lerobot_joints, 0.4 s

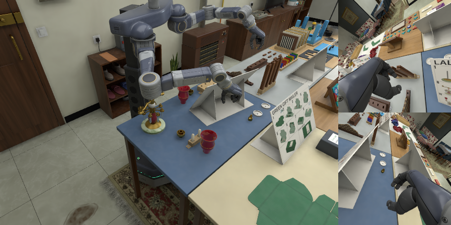R joints 50 81 -84 84 94 -59 -10, 558 -169 249, -8 11 -99, 73 68 1, 39, tips 15 20 124, 24 74 126, 6 74 125, -10 40 66, -21 39 60. L joints 62 95 -78 84 72 -71 32, 589 350 350, 0 6 -100, -99 -15 -1, 12, tips 15 -28 124, 15 -66 125, 6 -43 74, -10 -40 66, -21 -39 60. Torso joints 646. Base. Camera 688 -1145 917, -34 70 -63, 90 44 0
{"right_j1.pos": 50.2, "right_j2.pos": 81.2, "right_j3.pos": -83.9, "right_j4.pos": 84.4, "right_j5.pos": 94.1, "right_j6.pos": -59.1, "right_j7.pos": -10.4, "right_grip.pos": 41, "right_thumb_x.pos": 15.0, "right_thumb_y.pos": 19.7, "right_thumb_z.pos": 124.1, "right_index_x.pos": 24.0, "right_index_y.pos": 73.7, "right_index_z.pos": 125.6, "right_middle_x.pos": 6.3, "right_middle_y.pos": 73.8, "right_middle_z.pos": 125.1, "right_ring_x.pos": -9.7, "right_ring_y.pos": 39.9, "right_ring_z.pos": 66.1, "right_little_x.pos": -21.0, "right_little_y.pos": 39.4, "right_little_z.pos": 59.7, "left_j1.pos": 61.7, "left_j2.pos": 95.0, "left_j3.pos": -78.3, "left_j4.pos": 84.5, "left_j5.pos": 71.6, "left_j6.pos": -71.2, "left_j7.pos": 32.4, "left_grip.pos": 13, "left_thumb_x.pos": 14.8, "left_thumb_y.pos": -27.6, "left_thumb_z.pos": 124.2, "left_index_x.pos": 15.4, "left_index_y.pos": -66.1, "left_index_z.pos": 125.4, "left_middle_x.pos": 6.1, "left_middle_y.pos": -43.4, "left_middle_z.pos": 74.0, "left_ring_x.pos": -9.8, "left_ring_y.pos": -40.3, "left_ring_z.pos": 66.2, "left_little_x.pos": -21.0, "left_little_y.pos": -39.1, "left_little_z.pos": 59.8, "t1.pos": 646.1, "forward.pos": 0.0, "left.pos": 0.0, "turn_left.pos": 0.0}

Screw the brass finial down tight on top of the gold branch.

{"right_j1.pos": 50.3, "right_j2.pos": 81.2, "right_j3.pos": -83.9, "right_j4.pos": 84.7, "right_j5.pos": 94.1, "right_j6.pos": -59.2, "right_j7.pos": -10.5, "right_grip.pos": 41, "right_thumb_x.pos": 14.9, "right_thumb_y.pos": 19.9, "right_thumb_z.pos": 124.0, "right_index_x.pos": 23.9, "right_index_y.pos": 73.9, "right_index_z.pos": 125.6, "right_middle_x.pos": 6.2, "right_middle_y.pos": 73.9, "right_middle_z.pos": 125.1, "right_ring_x.pos": -9.7, "right_ring_y.pos": 39.7, "right_ring_z.pos": 66.0, "right_little_x.pos": -20.8, "right_little_y.pos": 39.4, "right_little_z.pos": 59.9, "left_j1.pos": 61.8, "left_j2.pos": 95.0, "left_j3.pos": -78.2, "left_j4.pos": 84.7, "left_j5.pos": 71.7, "left_j6.pos": -71.4, "left_j7.pos": 32.6, "left_grip.pos": 13, "left_thumb_x.pos": 15.5, "left_thumb_y.pos": -26.9, "left_thumb_z.pos": 124.2, "left_index_x.pos": 15.9, "left_index_y.pos": -66.0, "left_index_z.pos": 125.4, "left_middle_x.pos": 5.7, "left_middle_y.pos": -43.7, "left_middle_z.pos": 73.6, "left_ring_x.pos": -9.9, "left_ring_y.pos": -40.2, "left_ring_z.pos": 65.7, "left_little_x.pos": -21.6, "left_little_y.pos": -39.2, "left_little_z.pos": 59.4, "t1.pos": 646.1, "forward.pos": 38.6, "left.pos": -4.4, "turn_left.pos": 11.2}
